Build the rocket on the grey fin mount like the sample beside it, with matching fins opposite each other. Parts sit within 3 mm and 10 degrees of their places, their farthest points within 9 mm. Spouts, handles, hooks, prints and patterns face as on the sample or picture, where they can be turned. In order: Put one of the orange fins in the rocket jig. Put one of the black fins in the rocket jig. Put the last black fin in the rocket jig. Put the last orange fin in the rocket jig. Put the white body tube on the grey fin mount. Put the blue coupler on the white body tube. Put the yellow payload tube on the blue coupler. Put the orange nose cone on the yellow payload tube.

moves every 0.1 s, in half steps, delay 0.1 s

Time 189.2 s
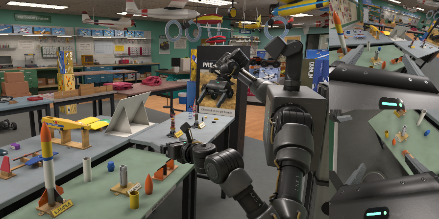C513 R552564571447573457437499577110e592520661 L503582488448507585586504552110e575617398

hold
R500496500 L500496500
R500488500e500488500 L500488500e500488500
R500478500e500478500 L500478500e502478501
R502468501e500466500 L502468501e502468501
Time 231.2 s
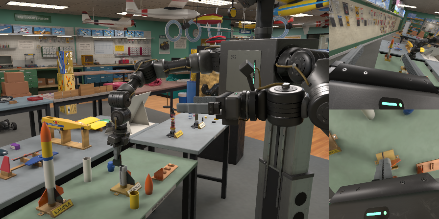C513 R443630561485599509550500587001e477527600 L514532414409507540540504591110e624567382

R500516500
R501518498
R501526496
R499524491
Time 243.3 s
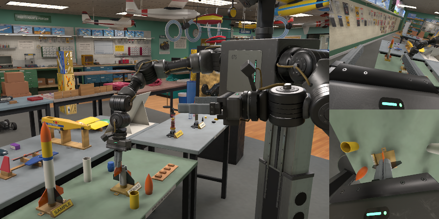C513 R446634547493599485412501547001e477528600 L515532414409507540540504591110e624567382

R496516507
R499528504e500510494
R504542499499498502500
R507554498499496502500
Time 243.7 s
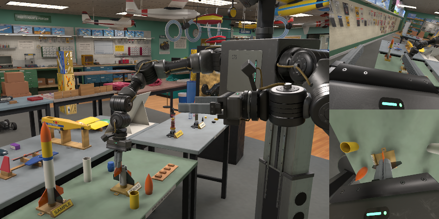C513 R446635547493599485412501547001e477529600 L515532414409507540540504591110e624567382

R507558498499494502500
R507556498500492500500
R506550500
R506542500498496499500
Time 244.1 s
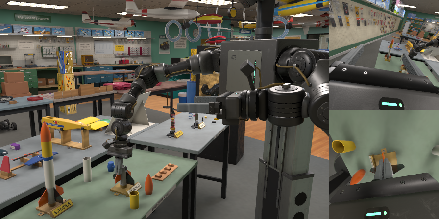C513 R447643547492599485410500544001e478534597 L515532414409507540540504591110e624567382

R504538499498498499500
R504538499
R504538501
R504534501
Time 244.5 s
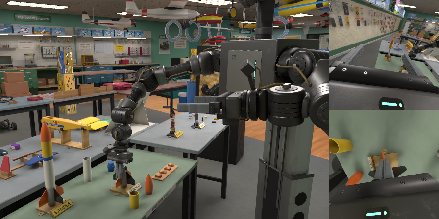C513 R447648547492599485409500542001e478538595 L515531414409507540540504591110e624567382

hold
hold
hold
R502518501498504499500
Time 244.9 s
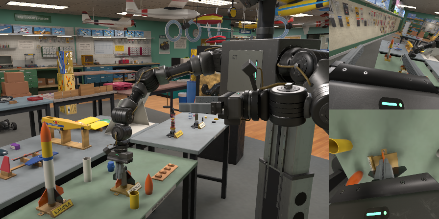C513 R447648547492599485409499542001e478538594 L515531414409507540540504591110e624567382

R502504501498508499500
R502500501
R502500501
hold
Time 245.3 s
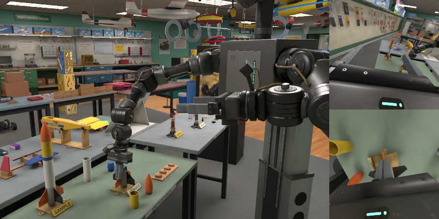C513 R447648547492599485411500545001e478537595 L514532414409507540540504591110e624567382

hold
hold
hold
R500500500500502500525
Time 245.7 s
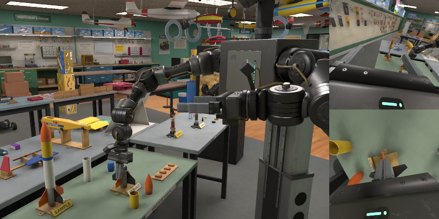C513 R447648547492598485411500545001e479538596 L514532414409507540540504591110e624567382

hold
hold
hold
hold
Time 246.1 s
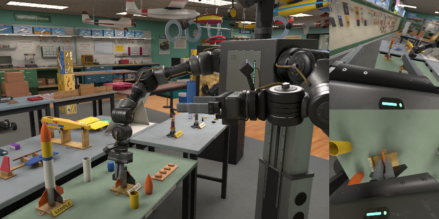C513 R447648547492598485411500546015e479538596 L514532414409507540540504591110e624567382

hold
hold
hold
R500482500500500500538
R500460500
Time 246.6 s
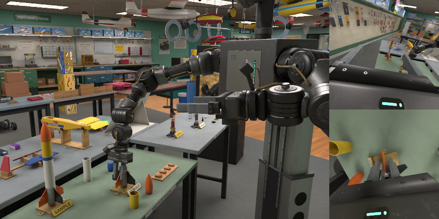C513 R448648547492599485411500546026e479538596 L514532414409507540540504591110e624567382

R496434505497502501500
R490422511492504504500
R477438524485512508500
R466464537479520512500
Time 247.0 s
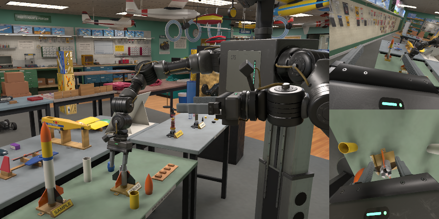C513 R446633548489598481412500548064e478529602 L514532414409507540540504591110e624567382

R462484544478522514500
R459494545478522516500
R460498543477522518500e533512566
R460500543477522520500e533516560
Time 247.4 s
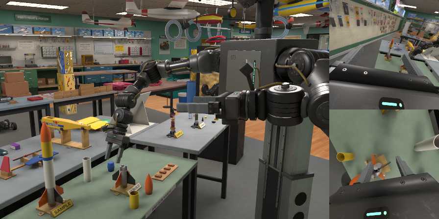C513 R437630557475592469422500562064e483529619 L514532414409507540540504591110e624567382

R461500542478522520500
R459502545480524521500
R459500547480524523500
R458502549480524523500
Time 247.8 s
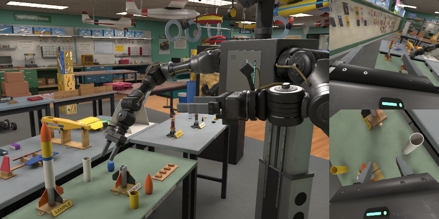C513 R428630567456581461434500575064e490533630 L514532414409507540540504591110e624567382

R459502547482522523500
R457504547483522524500
R457506540486522523500
R456510536489520521500
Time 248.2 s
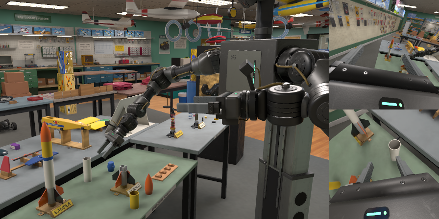C513 R419631577437566460447500585064e496540636 L514532414409507540540504591110e624567382

R461514521492514516500
R470516507495508509500
R481514500
R492508497
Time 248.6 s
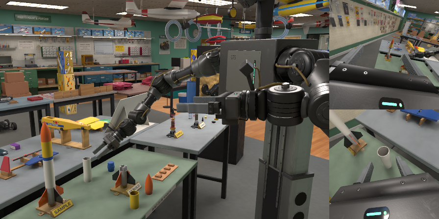C513 R412634581427558463455500589064e497547633 L514532414409507540540504591110e624567382

hold
R501502498
hold
hold
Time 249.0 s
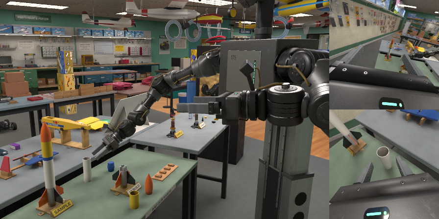C513 R411634581427558463455500589064e497548632 L514532414409507540540504591110e624567382

hold
R491508495
R480518491
R471528486
R466532482
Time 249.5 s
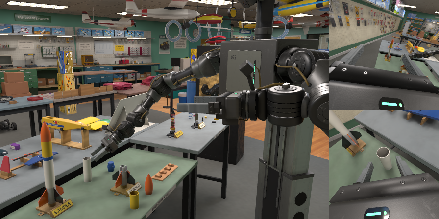C513 R409636579427558463455500589064e496550629 L515532414409507540540504591110e624567382

R466532482
R471530486
R477524488
R482518492
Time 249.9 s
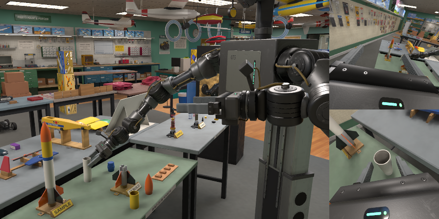C513 R402643576427558463455500589064e494558617 L514532414409507540540504591110e624567382

R489510494
hold
hold
R499500502499500502473
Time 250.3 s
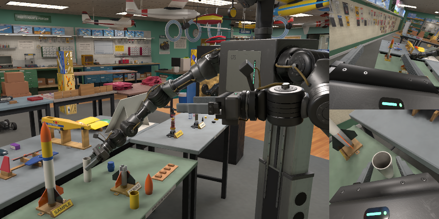C513 R399646574427558463455500589064e493561612 L514532414409507540540504591110e624567382

hold
hold
hold
hold
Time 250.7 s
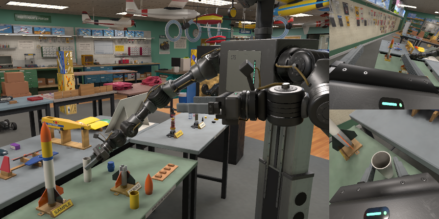C513 R399646575427557463455500589043e493561612 L514532414409507540540504591110e624567382

hold
hold
hold
R502480501
R505458497
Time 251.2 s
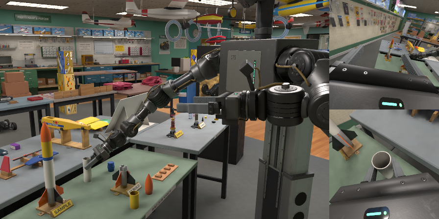C513 R399646575427557463455500589038e493561612 L514532414409507540540504591110e624567382

R516436495500498500500
R532426486501496498500e495428564
R549422479500494500500e503428566
R565428471500492500500
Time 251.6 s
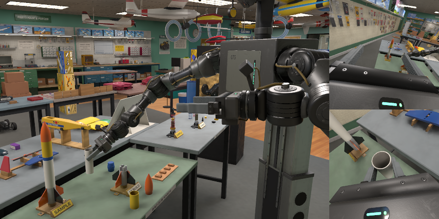C513 R404631572428557462453500589038e492550623 L514532414409507540540504591110e624567382

R577436467500490500500
R580438464500490500500
R582444462500490500500
R585446461498488499500
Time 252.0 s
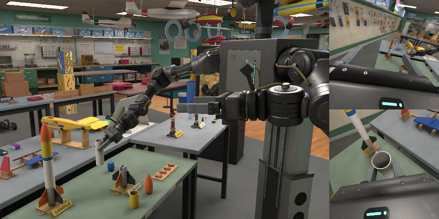C513 R420618566430557458448499585038e496539636 L514532414409507540540504591110e624567382

R587450460498488499500
R590460459498490499500
R587482460500490500500
R577504467500492500500e506510502
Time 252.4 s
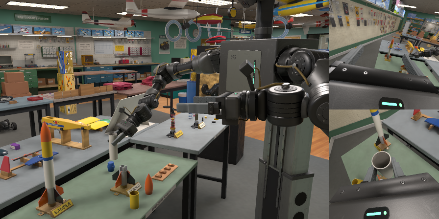C513 R439608557433557452442500581038e500534643 L514532414409507540540504591110e624567382

R552522477
R523530489500496500500
R506524496500498500500
R501512498
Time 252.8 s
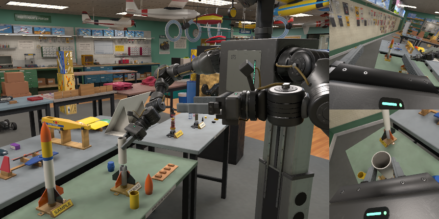C513 R449612553435557450439500579038e501537643 L514532414409507540540504591110e624567382

R500504500
R502502501
hold
hold
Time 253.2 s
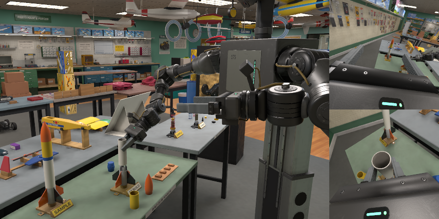C513 R449613553435557450439500579038e501538642 L514532414409507540540504591110e624567382

hold
R502510501
R502518501
R502518501
R499514502
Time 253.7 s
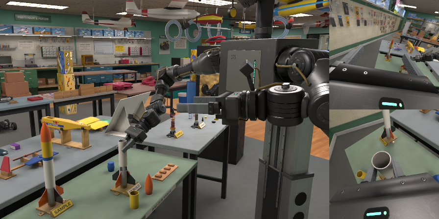C513 R449616553435557450439500579038e501540642 L514532414409507540540504591110e624567382

R499516502
R502518501
hold
R500512500
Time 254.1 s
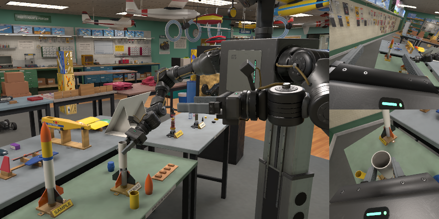C513 R449618553435557450439500579039e501541641 L515532414409507540540504591110e624567382

hold
hold
R501504503
R501502503501500498525
hold
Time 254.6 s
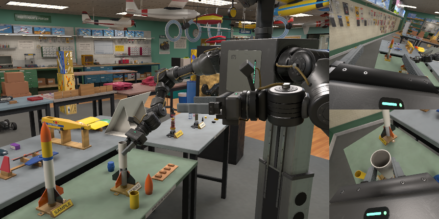C513 R449618553435557450439500579039e501542641 L515532414409507540540504591110e624567382

hold
R500500500
hold
hold
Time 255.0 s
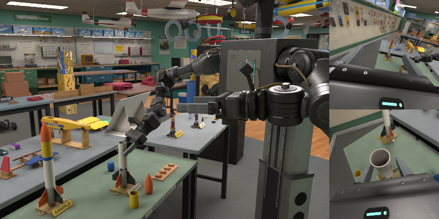C513 R449619554435557450439500579063e501542641 L514532414409507540540504591110e624567382

hold
hold
R513492511
R530484523
R545480543
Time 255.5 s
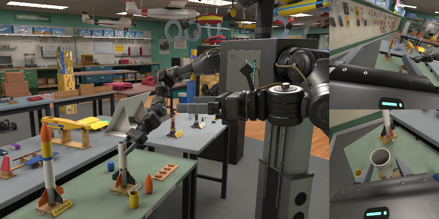C513 R451618555435557450439500579063e502541642 L514532414409507540540504591110e624567382

R547482560500504500500
R524504580500512500500
R495530591500518500500e527492526
R473546592501520498500
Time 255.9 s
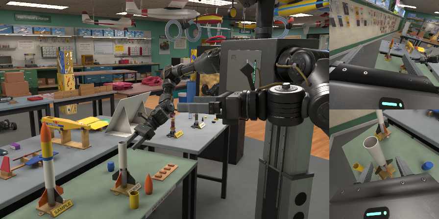C513 R457617569432558454444500583063e510538651 L515531414409507540540504591110e624567382

R464550589501520498500
R464552589501520498500
R464550589502522501500
R464550587502522501500
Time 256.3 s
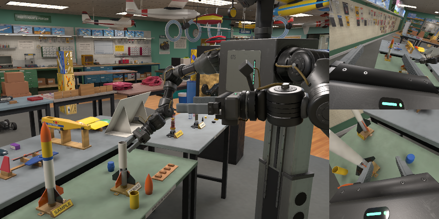C513 R450628589427559465457500590063e513539654 L514532414409507540540504591110e624567382

R465550583501520498500
R464550574501518498500
R463546559500516500500
R468536538502510501500e484522478
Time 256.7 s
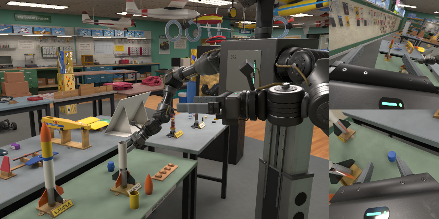C513 R442638606423559475470500595063e513543652 L514532414409507540540504591110e624567382

R474526514
R482516502501502498500
R492508499
R496502499500502500500
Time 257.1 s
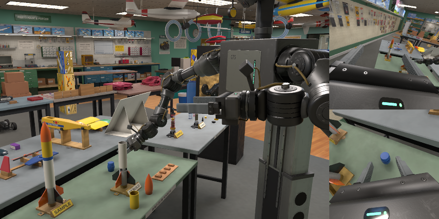C513 R437644609423560478473500596063e511547648 L514532414409507540540504591110e624567382

hold
hold
hold
R491508497
R479518493
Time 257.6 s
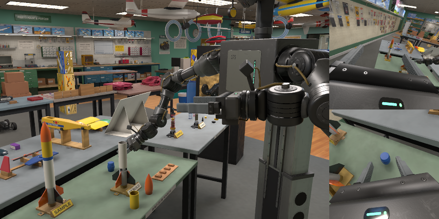C513 R437644609422559479474500597063e511547648 L514532414409507540540504591110e624567382

R470528490
R465532490
R465534490
R467530491
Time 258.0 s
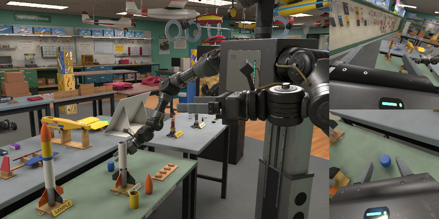C513 R431649607422559479474500596063e508553642 L514532414409507540540504591110e624567382

R473524493
R480516495
R491510497
hold
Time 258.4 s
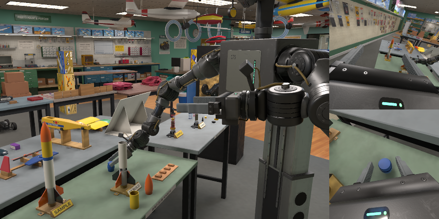C513 R425655605422559479474500596063e506558635 L514532414409507540540504591110e624567382

R500500500
R500498500500500500460
R500498500500500500460
R500500500500500500460
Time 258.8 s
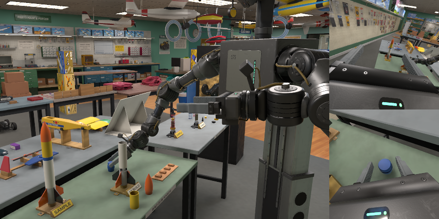C513 R424655605422559479474500596059e505559635 L514532414409507540540504591110e624567382

R500500500500500500460
R500500500500500500490
R500500500500500500490
R500500500500500500490
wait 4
R500482500
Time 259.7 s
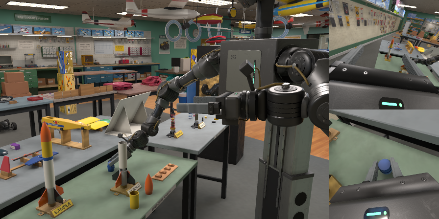C513 R424655605422559479474500596033e505559635 L514532414409507540540504591110e624567382

R500458500
R499432502
R502414501
R502404494500498500500
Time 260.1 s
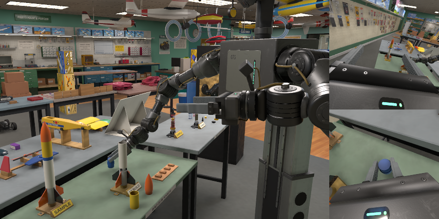C513 R424647605422559479474500597033e505552640 L514532414409507540540504591110e624567382

R504402489500496500500e507430542
R511406474500494500500
R518412460500492500500
R525416445500488500500
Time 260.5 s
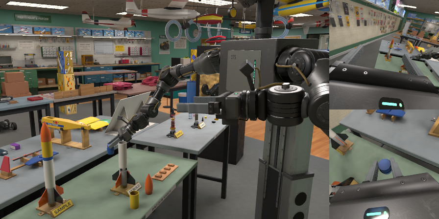C513 R426627603423559477472500596033e508537650 L514532414409507540540504591110e624567382

R531424434498484499500
R536430424498482499500
R538438418500482500500
R540440414500482500500
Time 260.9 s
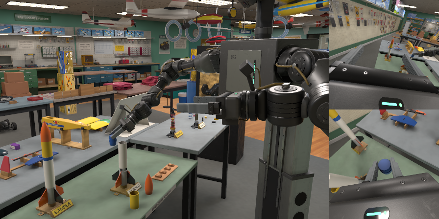C513 R432610589426560469462500593033e510529654 L514532414409507540540504591110e624567382

R540444412500482500500
R540444412500480500500e481482487
R542446413500480500500
R540452419498482499500
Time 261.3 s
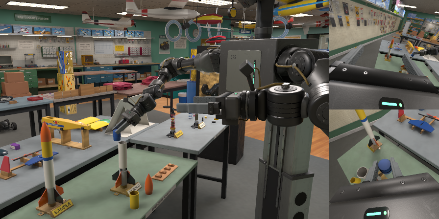C513 R441597571430559460450500586033e508526653 L514532414409507540540504591110e624567382

R538464424498484499500
R525486445500488500500
R515510469500492500500
R506516489
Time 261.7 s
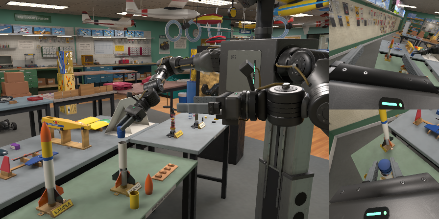C513 R449590555435559452440500580033e504525649 L514532414409507540540504591110e624567382

R503510499
R499504502
R500504500
hold
